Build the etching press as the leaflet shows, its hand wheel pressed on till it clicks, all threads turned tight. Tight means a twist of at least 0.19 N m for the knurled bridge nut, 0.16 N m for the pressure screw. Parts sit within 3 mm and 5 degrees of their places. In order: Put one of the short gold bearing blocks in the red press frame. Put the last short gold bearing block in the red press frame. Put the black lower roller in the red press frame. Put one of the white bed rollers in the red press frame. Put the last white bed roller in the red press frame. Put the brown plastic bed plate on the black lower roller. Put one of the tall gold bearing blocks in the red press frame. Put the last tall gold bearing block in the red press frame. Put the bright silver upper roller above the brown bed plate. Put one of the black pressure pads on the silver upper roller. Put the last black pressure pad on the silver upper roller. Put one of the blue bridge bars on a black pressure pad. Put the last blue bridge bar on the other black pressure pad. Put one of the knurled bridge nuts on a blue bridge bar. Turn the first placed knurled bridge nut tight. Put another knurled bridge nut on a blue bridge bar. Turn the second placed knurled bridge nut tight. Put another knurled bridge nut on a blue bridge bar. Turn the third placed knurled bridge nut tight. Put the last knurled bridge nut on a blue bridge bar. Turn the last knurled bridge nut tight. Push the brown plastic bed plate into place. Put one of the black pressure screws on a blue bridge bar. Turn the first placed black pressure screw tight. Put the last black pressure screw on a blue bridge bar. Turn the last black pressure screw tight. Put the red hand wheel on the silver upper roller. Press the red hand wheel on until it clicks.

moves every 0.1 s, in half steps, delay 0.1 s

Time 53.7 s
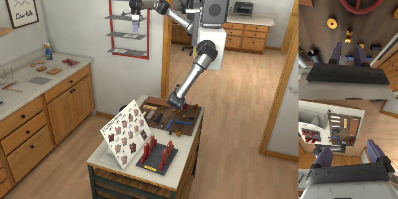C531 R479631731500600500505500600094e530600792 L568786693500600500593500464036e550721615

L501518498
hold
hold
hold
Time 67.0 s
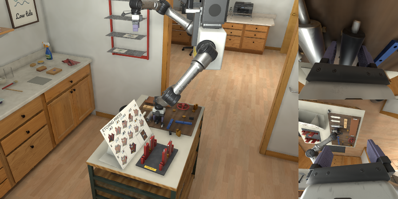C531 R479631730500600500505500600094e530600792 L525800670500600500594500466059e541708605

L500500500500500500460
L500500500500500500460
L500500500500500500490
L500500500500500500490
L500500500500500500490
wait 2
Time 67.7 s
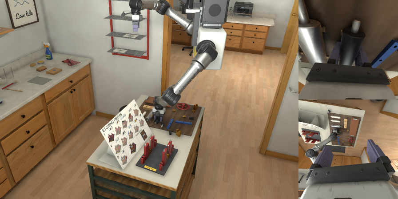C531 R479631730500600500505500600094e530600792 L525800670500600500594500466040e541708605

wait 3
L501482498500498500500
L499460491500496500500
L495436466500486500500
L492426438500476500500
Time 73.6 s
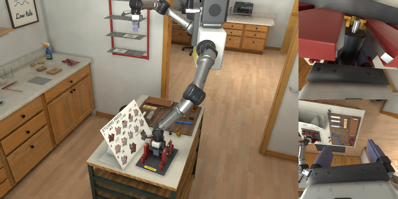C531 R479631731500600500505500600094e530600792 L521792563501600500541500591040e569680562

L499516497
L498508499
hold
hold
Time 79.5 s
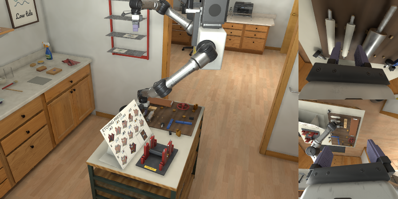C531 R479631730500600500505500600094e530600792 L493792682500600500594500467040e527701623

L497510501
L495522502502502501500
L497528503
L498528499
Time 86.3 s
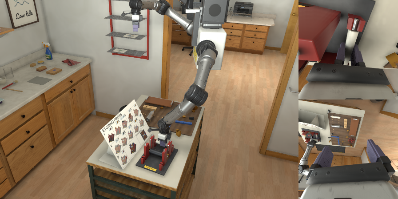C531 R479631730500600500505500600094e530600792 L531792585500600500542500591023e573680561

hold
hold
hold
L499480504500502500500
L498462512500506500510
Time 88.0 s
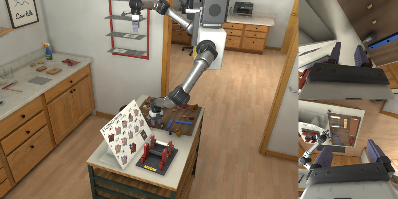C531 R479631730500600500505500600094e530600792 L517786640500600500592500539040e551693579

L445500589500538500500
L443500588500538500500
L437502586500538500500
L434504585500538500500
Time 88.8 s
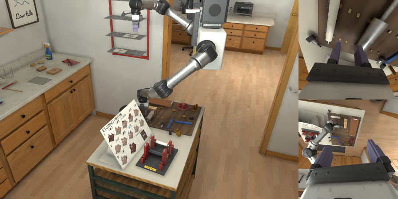C531 R478631730500600500505500600094e530600792 L491787677500600500598500482040e528698615

L449520554499526502500
L472526530499516502500
L490520509
L495508502
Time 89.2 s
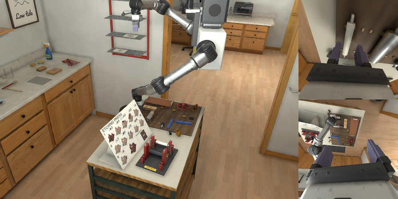C531 R479631730500600500505500600094e530600792 L481792686501600500594499466040e525701633

hold
hold
L502510501
L502522501500498500500
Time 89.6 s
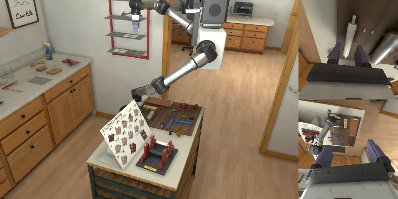C531 R478631730500600500505500600094e530600792 L481792686500600500594500466040e525701634

L504530501
L502528501
L500526500
L500522500
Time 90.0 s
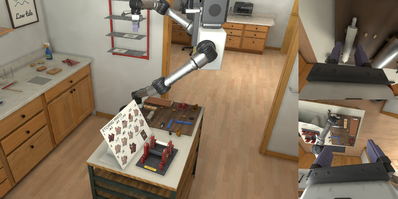C531 R479631730500600500505500600094e530600792 L481798686500600500594500466040e526704638

L502514501
hold
hold
L500500500500500500460
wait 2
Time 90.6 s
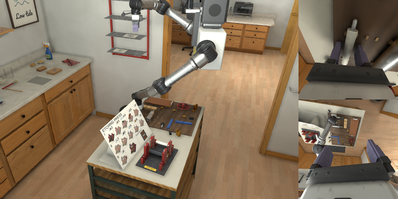C531 R479631730500600500505500600094e530600792 L481800687500600500594500466040e528706640

hold
hold
hold
hold
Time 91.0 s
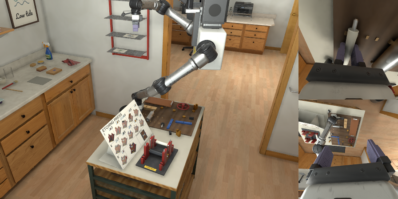C531 R478631730500600500505500600094e530600792 L481800687500600500594500466020e528706640

hold
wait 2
L501480496e490484481
L508458490500496500500e484472456
L523442466500488500500e488466415
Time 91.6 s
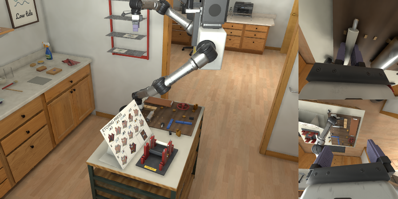C531 R479631731500600500505500600094e530600792 L482798686500600500594500467019e527705639

L546440442500482500500e499466385
L560446422500476500500e513466375
L564450417501474498500
L564456415501472498500
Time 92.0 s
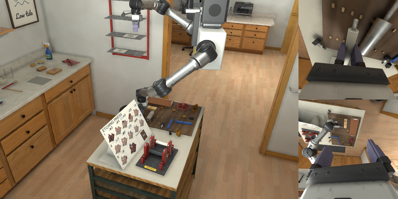C531 R478631730500600500505500600094e530600792 L491786674499600500598501481019e526697617

L564458415501472498500
L563458412501472498500
L560458409500472500500
L557462406500470500500
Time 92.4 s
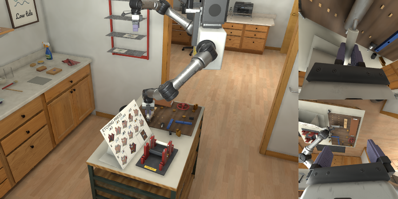C531 R479631731500600500505500600094e530600792 L505776655500600500600500501019e535691594

L551464404501470498500e559456413
L546464400501470498500
L540464400500470500500
L535468396500468500500
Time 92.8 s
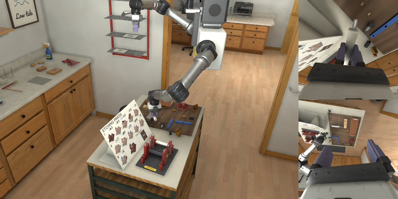C531 R478631730500600500505500600094e530600792 L516768635500600500597500523019e548682575

L528470393501468498500
L522472391501468498500
L516474389498468499500
L508478388500468500500
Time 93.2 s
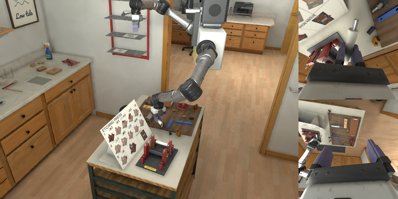C531 R479631730500600500505500600094e530600792 L522762612500600501589500545019e564672562

L502482386500470500500
L496484386500470500500
L490484386498468499500
L483488386498468499500
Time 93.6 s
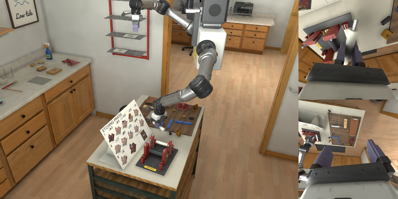C531 R479631730500600500505500600094e530600792 L522758588500600501576500565019e576663555

L479490386500470500500
L474492389500470500500
L470494387499470502500
L469506391499472502500
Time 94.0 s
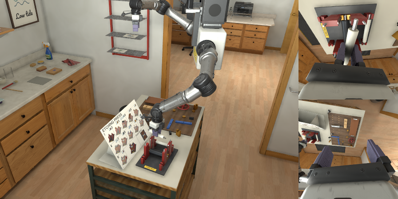C531 R479631730500600500505500600094e530600792 L517756564500600501560499580019e580659553

L471522396498472499500e471518511
L476552417498478499500e451534519
L481582440498484499500e443556529
L492604469
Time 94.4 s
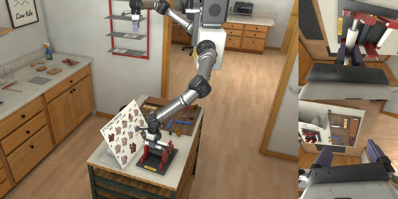C531 R478631730500600500505500600094e530600792 L512763544500600501544500590019e574663556

L497606490
L500586500
L501560503
L501530503500500500500
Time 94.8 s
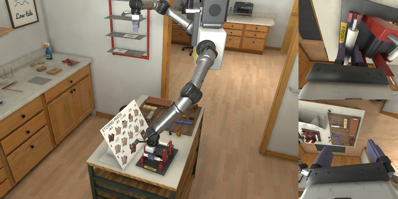C531 R479631731500600500505500600094e530600792 L511783541500600500542500591019e565678563

L501510503
hold
L500500500
hold
hold
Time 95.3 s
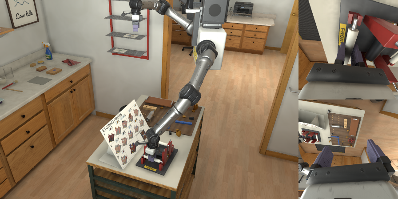C531 R479631730500600500505500600094e530600792 L511785541500600500542500591019e564682565

L499502502499500497500
L499504502498500495500
L497506501498500495500
L497508501497500497500
L497508501
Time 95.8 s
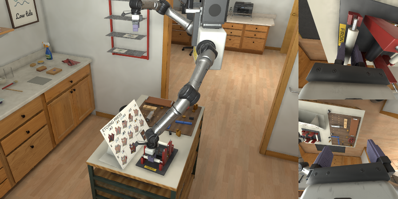C531 R479631731500600500505500600094e530600792 L511786542503600499542500591019e562683566

L497504501
L498502499501500503500
hold
L500504500501500503500
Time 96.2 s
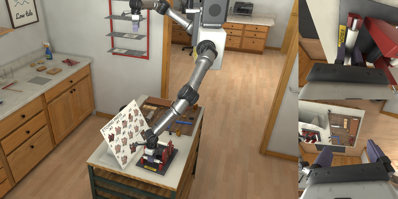C531 R478631730500600500505500600094e530600792 L510787542503600498542500591019e562684567

L500504500502500505500
L502506501
L502508501501500503500
L500516500
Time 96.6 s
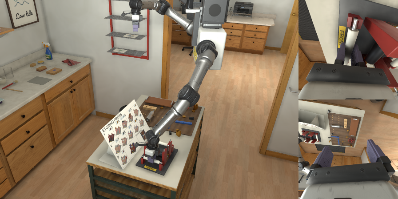C531 R479631730500600500505500600094e530600792 L511788542500600500542500591019e563685567

L500520500
L502514501
hold
hold
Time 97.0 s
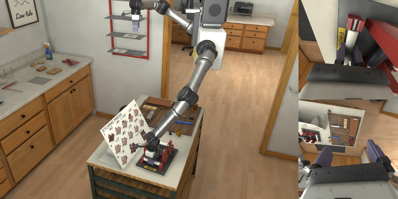C531 R478631731500600500505500600094e530600792 L511792542500600500542500591019e562688569

L500502500500500500511
hold
hold
hold
hold
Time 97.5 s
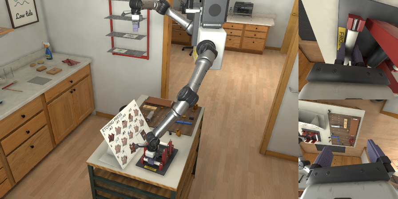C531 R478631730500600500505500600094e530600792 L511792542500600500542500591023e562688569

L499500502
hold
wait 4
L499500497
hold
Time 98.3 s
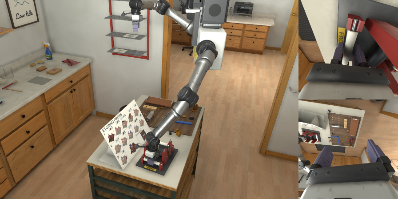C531 R479631730500600500505500600094e530600792 L511792542500600500542500591030e562688569

L498500499
hold
hold
L500478500
L502456505499502502500
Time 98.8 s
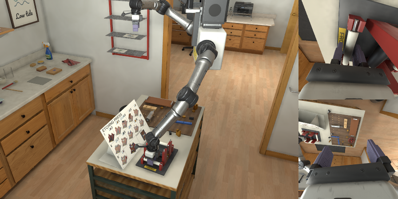C531 R479631730500600500505500600094e530600792 L510792542500600500542500591030e561688570

L513434524499506502500
L525432554502512501500e539416450
L537450581503520499500e541430462
L545476599501524498500e532458475
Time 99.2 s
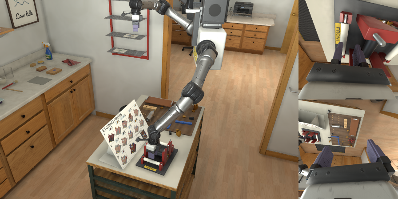C531 R479631730500600500505500600094e530600792 L513780547499600500546501589030e568674561

L551498607501524498500
L549504607502524501500
L549506607502526501500
L549504607501526498500
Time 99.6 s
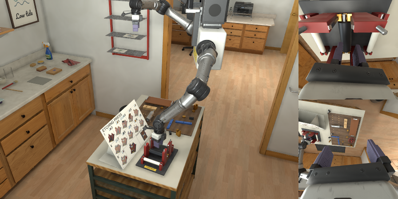C531 R478631730500600500505500600094e530600792 L523777568499600500561501579030e574668557

L545504607501526498500
L545506607500526500500
L542506608500524500500
L539504610500524500500e476524515
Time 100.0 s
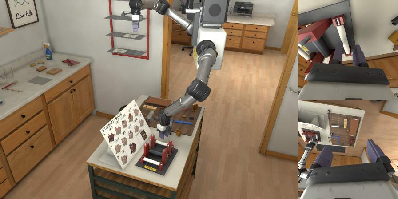C531 R478631730500600500505500600094e530600792 L533778591499600500575501566030e574670557

L537504611503526499500
L535504610503526499500
L533506610500526500500
L531504611500526500500
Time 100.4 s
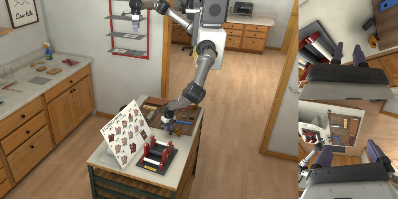C531 R479631730500600500505500600094e530600792 L540779614500600501586500551030e568677561

L528504612500524500500
L529504610500524500500
L525506613500526500500e450558563
L524504612500526500500
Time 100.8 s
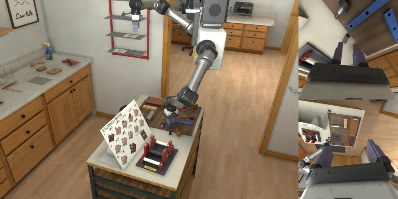C531 R479631730500600500505500600094e530600792 L547780638499600500594501534030e561689571

L520504616500526500500
L521504614501526498500
L517504614501526498500
L515504614500524500500e455546601
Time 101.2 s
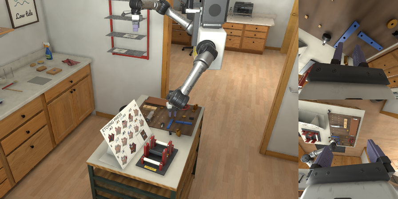C531 R479631730500600500505500600094e530600792 L551781662500600500599500516030e550702587

L513504613500524500500
L508504613500526500500
L508504615500526500500
L508504615500524500500
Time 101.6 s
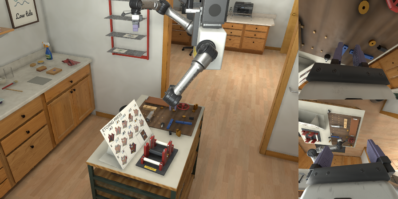C531 R478631730500600500505500600094e530600792 L554782686500600500600500497030e542711609

L506504615500524500500
L505504612500524500500e484512617
L504508614500524500500e488506617
L505512606500524500500
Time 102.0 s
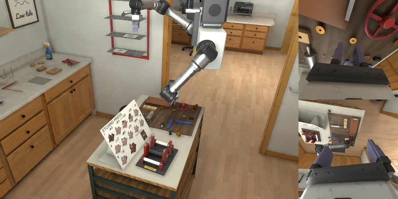C531 R479631730500600500505500600094e530600792 L555783711500600500598500479030e538716634

L506522579500518500500
L503528544502510501500
L501520515
hold
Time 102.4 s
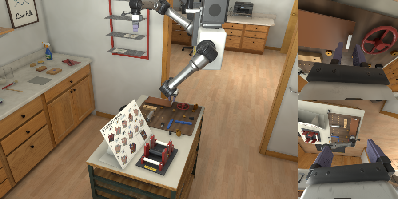C531 R479631731500600500505500600094e530600792 L556788728500600500594500466030e539717652

L500500500500500500500
L500500500
L500502500
L501512498
L503524497
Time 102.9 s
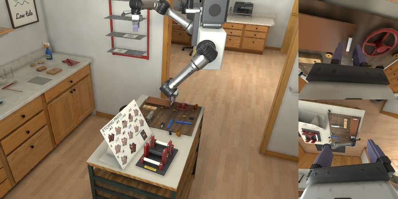C531 R478631730500600500505500600094e530600792 L556789728500600500594500466030e540718652

L503528497
L503526499
L500516500
L500506500
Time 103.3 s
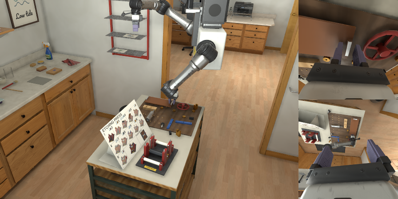C531 R478631730500600500505500600094e530600792 L556794728500600500594500466030e542719653

hold
L498500499500500500470
hold
hold
hold
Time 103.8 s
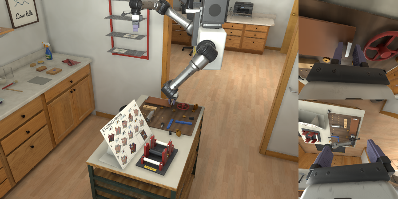C531 R478631730500600500505500600094e530600792 L556795728500600500594500466030e542719653

hold
hold
hold
hold
L501482498500498500500
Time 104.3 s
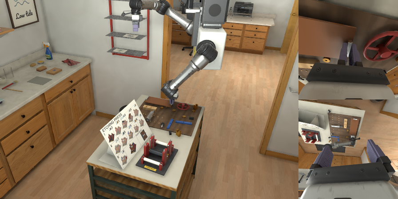C531 R479631730500600500505500600094e530600792 L556795728500600500594500466010e542719653

L501462490500496500500
L502444465499488502500
L505436434499482502500
L509442410501476503500e485484405
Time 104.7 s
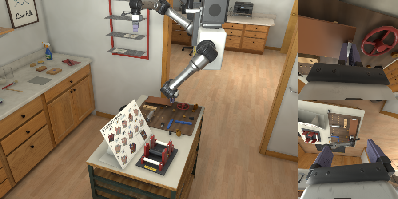C531 R479631731500600500505500600094e530600792 L556788725501600500595499470010e540718648

L507450403501472503500
L508456401499470502500
L507458398499470502500
L505460398499470502500
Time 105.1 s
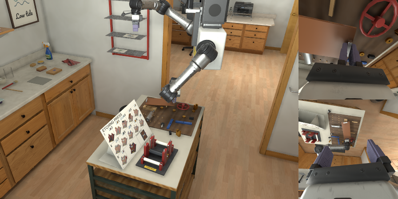C531 R479631730500600500505500600094e530600792 L558777705501600500599499490010e539715627

L503460397499470502500
L499462396499470502500e524464392
L497466395499470502500e528456391
L493468395499470502500e536450392
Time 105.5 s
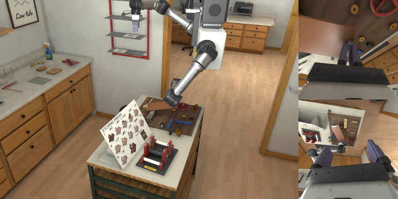C531 R479631731500600500505500600094e530600792 L559768683500600499599500513010e543709604

L490468397499470502500e544444395
L486470395499468502500e549436399
L483474394499468504500e556430403
L479478393499468504500e559424411
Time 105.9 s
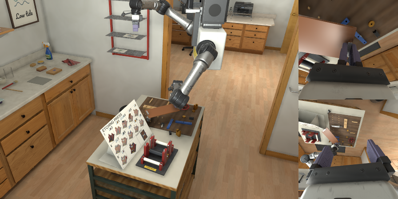C531 R479631731500600500505500600094e530600792 L557762661501600500594499535010e552697582

L476480394499468504500e561420420
L470482394499468504500
L467484395497468503500
L463488395497466503500
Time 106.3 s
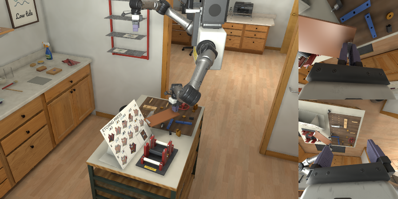C531 R479631730500600500505500600094e530600792 L553757638500600500583500556010e565680564

L460490397497468503500
L459492396497468503500
L456494397496468505500
L455498399496468505500
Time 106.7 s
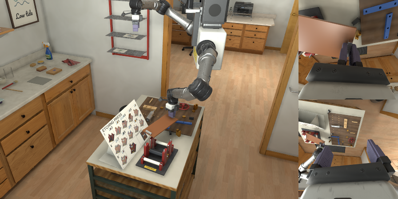C531 R479631730500600500505500600094e530600792 L545756616500600499567501575010e577666555

L457504402497468503500
L458524409497472501500
L464542423497476501500
L479548457497486501500
